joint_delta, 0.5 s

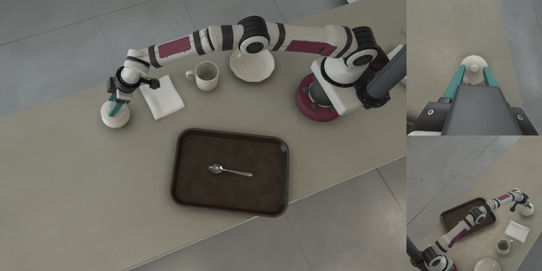R joints 15 68 41 -13 48 -12, 660 -181 99, 48 -13 -87, -27 -96 0, 42. Camera 563 330 967, -14 -34 -93, -93 37 0

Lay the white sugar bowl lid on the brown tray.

R500512485500503498470
